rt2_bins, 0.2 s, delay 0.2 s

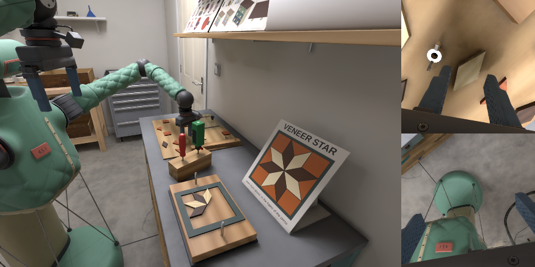R 429 -204 410, 0 0 -100, 0 -100 0, 110. L 685 290 50, 0 0 -100, -67 -74 0, 41. Camera 783 -668 553, -2 89 -45, 100 2 0

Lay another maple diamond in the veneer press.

0 128 128 128 128 128 128 0 129 128 120 128 128 128 160
